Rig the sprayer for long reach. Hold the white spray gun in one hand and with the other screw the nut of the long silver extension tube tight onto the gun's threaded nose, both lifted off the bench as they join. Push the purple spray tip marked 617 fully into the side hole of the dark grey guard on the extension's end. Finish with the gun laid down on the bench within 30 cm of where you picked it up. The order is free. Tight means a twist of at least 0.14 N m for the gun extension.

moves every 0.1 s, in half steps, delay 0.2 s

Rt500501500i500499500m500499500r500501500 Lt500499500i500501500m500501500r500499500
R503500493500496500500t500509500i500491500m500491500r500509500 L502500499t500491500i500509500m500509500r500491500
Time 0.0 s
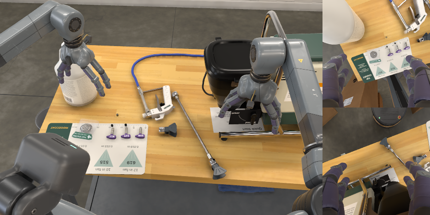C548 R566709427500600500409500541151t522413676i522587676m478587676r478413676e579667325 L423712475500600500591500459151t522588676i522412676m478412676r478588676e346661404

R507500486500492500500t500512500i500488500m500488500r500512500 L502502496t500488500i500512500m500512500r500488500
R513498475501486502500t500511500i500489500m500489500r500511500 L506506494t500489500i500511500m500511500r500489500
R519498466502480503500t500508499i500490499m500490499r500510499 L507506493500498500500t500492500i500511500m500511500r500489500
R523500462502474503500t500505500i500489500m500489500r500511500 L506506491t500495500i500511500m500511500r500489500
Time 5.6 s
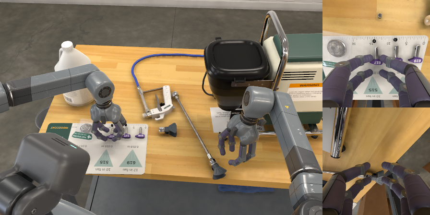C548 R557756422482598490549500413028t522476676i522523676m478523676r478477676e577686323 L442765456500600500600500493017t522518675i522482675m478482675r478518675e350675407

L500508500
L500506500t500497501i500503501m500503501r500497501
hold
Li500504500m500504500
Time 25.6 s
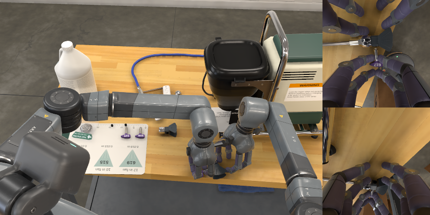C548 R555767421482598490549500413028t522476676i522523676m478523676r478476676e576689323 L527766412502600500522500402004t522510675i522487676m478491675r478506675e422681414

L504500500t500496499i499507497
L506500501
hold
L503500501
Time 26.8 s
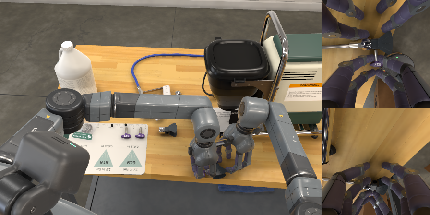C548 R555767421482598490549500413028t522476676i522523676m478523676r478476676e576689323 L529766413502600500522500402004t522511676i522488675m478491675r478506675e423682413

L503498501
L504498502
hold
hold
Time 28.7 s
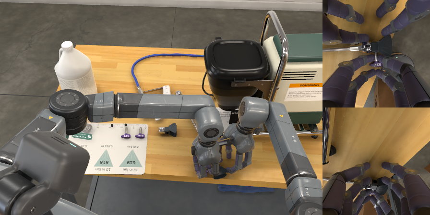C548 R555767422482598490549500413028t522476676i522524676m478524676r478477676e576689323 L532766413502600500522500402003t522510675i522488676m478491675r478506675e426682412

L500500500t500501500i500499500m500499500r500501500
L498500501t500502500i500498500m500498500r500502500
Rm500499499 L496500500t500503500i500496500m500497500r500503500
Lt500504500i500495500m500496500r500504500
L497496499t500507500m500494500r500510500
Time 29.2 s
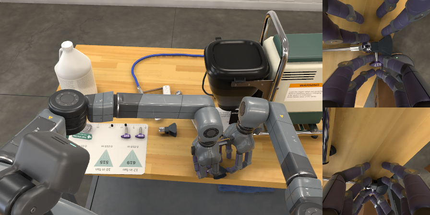C548 R555767422482598490549500413028t522476676i522524676m478524676r478477676e576689323 L531766413502600500522500402007t522512675i522486676m478489676r478508676e426682412

Rr500499500 L496482498500498500500i500498500
L492470495500496500500t500505501m500496500
Ri500500499 L477474491499494503500t500501500
Rm500499500 L462488486499492503500t500497500i500504500m500504500r500496500
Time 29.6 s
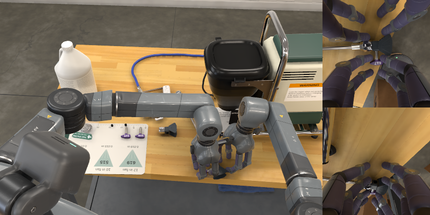C548 R555767421482598490549500413028t522476676i522524676m478524675r478477676e576689323 L531763413502600500523500403017t522519675i522482676m478484676r478516676e425681413

L457504485499492503500t500495500
Ri500500501 L461518487498492501500i500504500
Rr500500499 L476530492498494501500t500496500i500505500m500504500r500495500
L493534497499496503500t500496500m500504500r500495500
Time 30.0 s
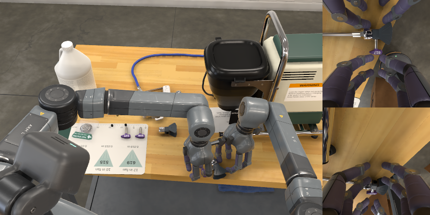C548 R555767421482598490549500413028t522476676i522524675m478523676r478476676e576689323 L523762410501600500528500404012t522516676i522485676m478486676r478514676e419679415

L507522500t500496500i500504500m500504500
Rm500500501 L515506505t500496500i500505500m500505500r500495500
L518498505t500496500i500505500m500504500r500496500
L518498505t500495500m500504500
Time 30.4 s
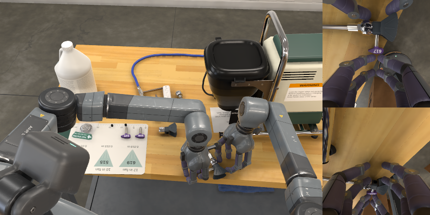C548 R555767421482598490549500413028t522476676i522523676m478523676r478477675e576689323 L522768410500600500531500405003t522511676i522489676m478490676r478509676e417682415

Rr500500501 L520496509t500498499i500502499m500502499r500498499
L520496509t501495498i500507497m500508497r500492497
Ri500500499m500500499 L520496509t501491496i500512495m500512495r500487495
Rr500499501 L522496508t501489496i500514494m500514494r500485494
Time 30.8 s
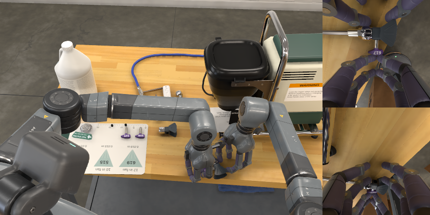C548 R556767422482598490549500413028t522476676i522523676m478524677r478477675e576689323 L525767411499600500531500405000t521510677i522491676m478492676r478508676e421682414

L524494508
Rr500498501 L525496510
Ri500500501m500499500r500497501 L526496512
L525496510
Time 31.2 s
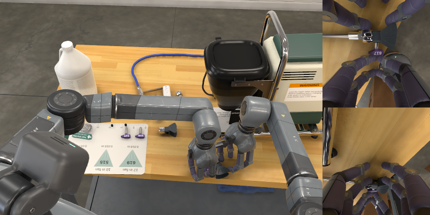C548 R557766422482598491548500412028t522476676i522523675m478524676r478478676e576689323 L528767411499600499531500405000t521510676i522493676m478492676r478506676e424682413

L526496512
Rm500498500r500496501 L526498512
L526498512
Rr500496501 L526498512
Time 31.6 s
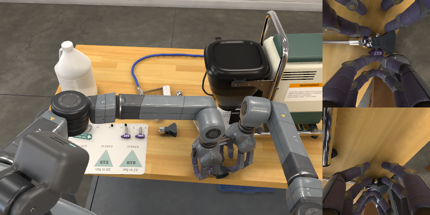C548 R557766422482598491548500412028t522476676i522523676m478524676r478478676e576689323 L531767412499600499531500405000t521510677i522493676m478492676r478506676e427682411

L528498513
Rr500496502 L530498514
hold
Rr500495502
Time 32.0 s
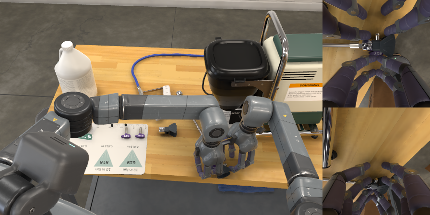C548 R558766422482598491548500412028t522476676i522523676m478524676r478477675e576689323 L534767413499600500531500405000t520510677i522493676m478492676r478506676e430683410

L507496507
L495496503
Rr500494502 L486494500
Rr500494503 L479494497
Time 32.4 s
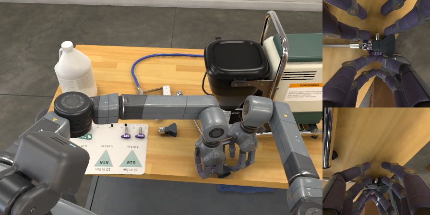C548 R558766422482598491548501412028t522476676i522523676m478524676r478478675e576689323 L533767413500600500531500405000t520510677i522494676m478492676r478506676e430683410

L475494495
Rr500495502 L476496492m500514494
L484498494t501493497i500510496m500512495r500488495
Rm500501500r500498500 Lt501492496i500512495m500514494r500487494
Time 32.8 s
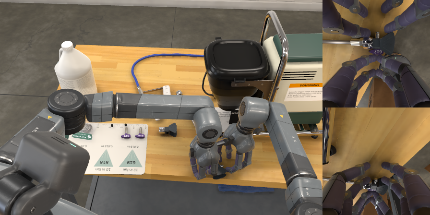C548 R555767422482598490549500413028t522476676i522523676m478523676r478474678e576689323 L529766412500600500531500405000t521508676i522494675m478492676r478506676e425682412

Rr500499500 L498500501t501491496
Rr500500499 Lt500491496
R500498500i500501500r500501499 L497498499
R503482501r500502499 L494482499t500497497i500505497m500507496r500494496
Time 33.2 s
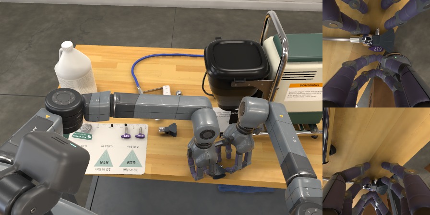C548 R555767421482598490549500413028t522476676i522523676m478523676r478473678e576689323 L527766411500600500531500405000t522508676i522494676m478492676r478507676e423682413

R508464502500502500500r500503499 L491464501500498500500t500507499i500493499m500495498r500506498
R511454502501510502500 L488452510499488498500t500514500i500484501m500485500r500516500
R512454500503520505500t500496500i500504500m500504500r500497500 L484448522497478495500t500514500i500483501m500485500r500516500
R515462497503528508500t500487500i500513500m500513500r500488500 L484458539496470493500i500488501m500488501r500512501
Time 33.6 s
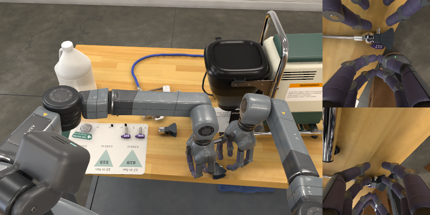C548 R556762422481598490548500412028t522476676i522524676m478524676r478475676e577688323 L526761412500600500533500405000t522511675i522492674m478491675r478509675e421680414

R515470497503534508500t500479500i500521500m500521500r500480500 L488474548497466495500t500503500
R515474497504536509500t500475500i500526500m500526500r500475500 L493486552497466495500m500499500r500501500
R514476496504536509500t500474500i500528500m500528500r500472500 L494492549496466493500
R516476495504536509500t500473500i500528500m500528500r500471500 L494496547496464493500
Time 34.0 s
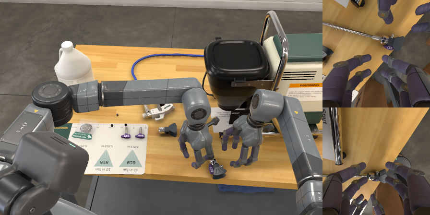C548 R559753422475597498527505404058t522461676i522538676m478538676r478462676e580686318 L523752421505600498554496416027t522523676i522477676m478477676r478523676e415677416

R513478494504534509500t500475500i500528499m500528499r500471499 L496496545497464492500
R513480494504534509500t500473500i500528499m500528499r500472499 L495498544498464494500
R515482493504534509500t500484500i500520499m500520499r500480499 L495500544498466494500
R516482492504536509500t500491500 L497500543497466492500
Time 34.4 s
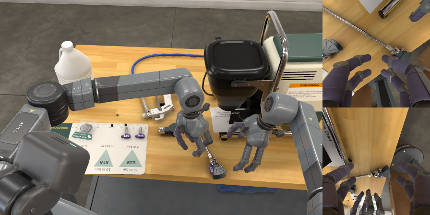C548 R562748421469595508499508400125t522428676i522572677m478572676r478428677e583686310 L522752431511599497574490434026t522523676i522477676m478477676r478523676e411678417

R515484493504536509500t500494499 L497500543497464492500
R513484491504534509500t500496499 L497498543497464492500
R515482493504534509500t500499499 L497498543497466495500
R516484492504534509500t500501500 L494500542497466495500
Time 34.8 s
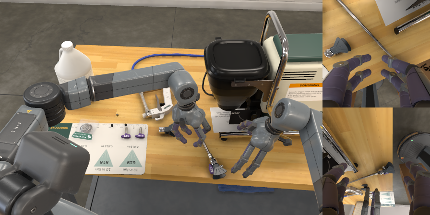C548 R565745420466592520471510405151t522412676i522588676m478587675r478412676e585686302 L522752441517599499589485456026t522523676i522477676m478477676r478523676e408679417

R516486492504534509500 L497500543497464492500
R515486490504536509500 L496500545497464492500
R515486490504536509500 L495498544497466492500
R517486489504534509500 L496498545498466494500
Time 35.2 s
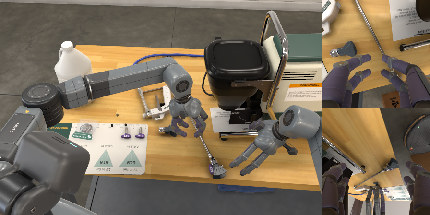C548 R569741419467589532446510416151t522412676i522588676m478587676r478412676e587684293 L521751451521598501596479482026t522523676i522477676m478477676r478523676e407680417

R518486491504534509500 L495500548498464494500
R518486491504534509500 L499502553497464492500
R518484491504534509500 L498506556497466492500
R518484491504536509500 L500514559498472494500
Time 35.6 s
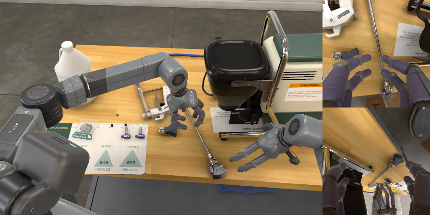C548 R573738417471586543425507434151t522412676i522588676m478587676r478412676e588682284 L520751461525597505596474509026t522523676i522477676m478477676r478523676e406680417

R518484488503536508500 L503524560500478496500
R521482489503532508500 L507532541499488498500
R520482490503530508500 L509534518
R516486492504524507500 L508522505
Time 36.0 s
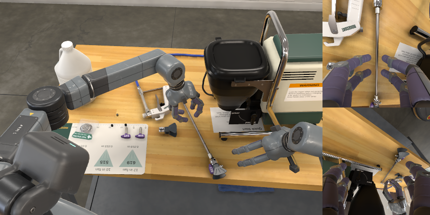C548 R577734415479583552410503457151t522412676i522588676m478587676r478412676e588679276 L521755474528596508591471529026t522523676i522477676m478477676r478523676e410682416

R513488494503516505500
R507492496
L498500501
hold
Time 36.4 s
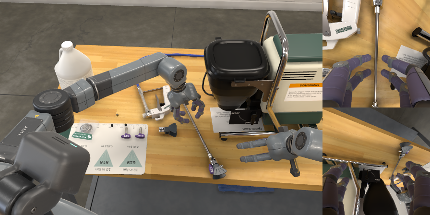C548 R581731414483581557404500472151t522412676i522588676m478587676r478412676e588677270 L522759475528596508591471529026t522523676i522477676m478477676r478523676e414684415

hold
L504512500
L507522500
L507528500
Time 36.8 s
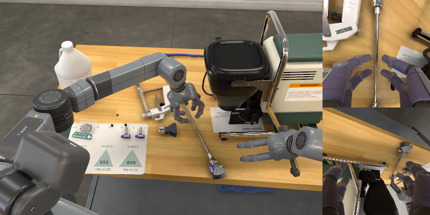C548 R581731414483581557404500472151t522412676i522588676m478587676r478412676e588677270 L522760476528596508591471529026t522523676i522477676m478477676r478523676e414684415

L507526503t500496500i500504500m500503500r500496500
L506522501i500505500m500504500
L504514502t500496500r500496500
L501506502t500496500i500505500m500504500r500495500
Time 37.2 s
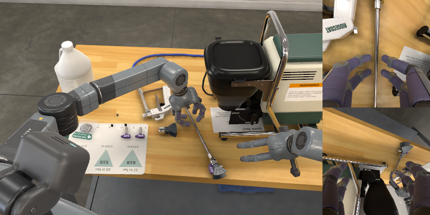C548 R581731414483581557404500472151t522412676i522588676m478587676r478412676e588677270 L524765476528596508591471529023t522521676i522479676m478479676r478521676e417686414

Lt500496500i500505500m500504500
L499500498t500496500i500505500m500504500r500496500
Lt500496500i500505500m500504500r500495500
Lt500496500i500505500m500504500
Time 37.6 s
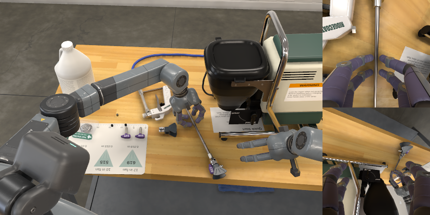C548 R581731414483581557404500472151t522412676i522588676m478587676r478412676e588677270 L524767476528596508591471529012t522516676i522484676m478483676r478516676e418687413

Lt500496500i500501500m500504500r500495500
Lt500501500i500499500m500504500r500501500
Lt500494497i500511495m500509496r500490496
L498500501t500482491i500529485m500525487r500474486
L496490500t500471484i500542474m500539475r500459474
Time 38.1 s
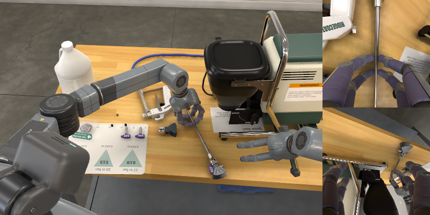C548 R581731414483581557404500472151t522412676i522588676m478587676r478412676e588677270 L524767476528596508591471529009t522514676i522486676m478487676r478514676e418687413

L490480499t500469482i500544471m500541473r500456471
L483466496m500541473r500458472
L478458495i500543472r500459473
L470444493
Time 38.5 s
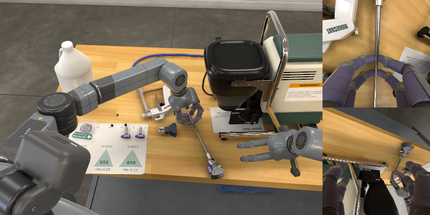C548 R581731414483581556404500472151t522412676i522588676m478587676r478412676e588677270 L523765476527596509591471529003t522511675i522489675m478488675r478510675e416686414

L461438492
L450432489500508500500
L440432484498516501500
L436440482498524501500
